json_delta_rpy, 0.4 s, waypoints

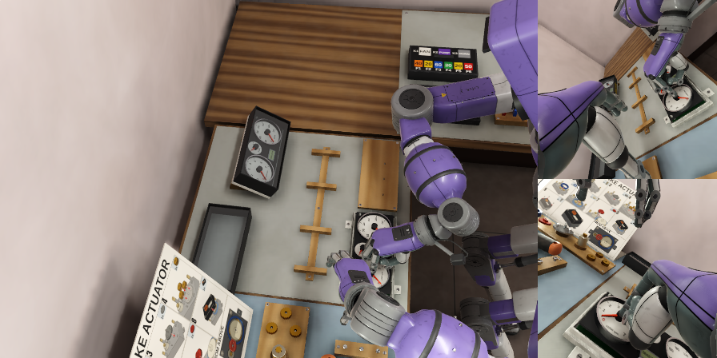R 438 209 810, 31 16 -94, 92 19 33, 0, tips 21 45 81, 17 48 125, 6 43 74, -10 40 66. L 495 332 923, 30 -9 -95, -17 97 -14, 95, tips 15 8 124, 21 -102 126, 4 -102 125, -12 -103 122. Camera 472 863 1996, 17 -58 -80, -98 -20 -6

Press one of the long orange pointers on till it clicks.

{"right": {"position": {"x": 0.1, "y": -0.2, "z": -15.8}, "rotation": {"roll": -0.3, "pitch": 0.2, "yaw": 0.6}, "thumb": {"thumb_x": 0.5, "thumb_y": 0.5, "thumb_z": 0.0}, "index": {"index_x": 0.6, "index_y": 0.4, "index_z": 0.6}, "middle": {"middle_x": 0.0, "middle_y": 0.0, "middle_z": -0.1}, "ring": {"ring_x": 0.0, "ring_y": 0.0, "ring_z": -0.1}}, "left": {"position": {"x": 0.5, "y": 0.7, "z": -0.4}, "rotation": {"roll": -0.1, "pitch": 0.2, "yaw": 0.3}, "thumb": {"thumb_x": 0.1, "thumb_y": -0.1, "thumb_z": 0.0}, "index": {"index_x": 0.3, "index_y": -0.2, "index_z": -0.2}, "middle": {"middle_x": 0.0, "middle_y": -0.2, "middle_z": 0.0}, "ring": {"ring_x": 0.0, "ring_y": -0.3, "ring_z": -0.1}}}
